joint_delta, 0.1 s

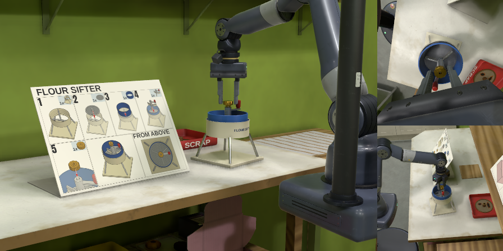R joints -12 28 77 -1 75 -126, 513 98 196, 0 -1 -100, 66 75 -1, 37. Torso joints 494. Base. Camera -968 1071 408, 86 -48 -16, -49 -87 1

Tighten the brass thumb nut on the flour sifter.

R500499502500497231500 B500500500
